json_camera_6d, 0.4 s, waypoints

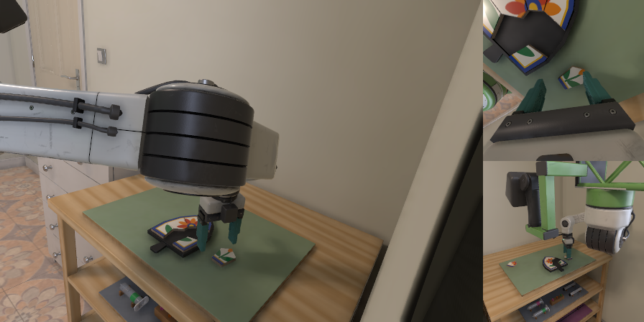R -58 192 668, -14 93 34, 86 -6 51, 73. Base. Camera 1270, 14 -93 -33
{"arm": {"position": [-0.058, 0.192, 0.668], "rotation": [-0.492, -0.359, 0.793, 0.859, -0.055, 0.508], "gripper": 0.073}, "base": [0.000, 0.000, 0.000]}

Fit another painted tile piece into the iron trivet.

{"arm": {"position": [-0.041, 0.202, 0.668], "rotation": [-0.330, -0.362, 0.872, 0.935, 0.005, 0.356], "gripper": 0.073}, "base": [0.000, 0.000, 0.000]}
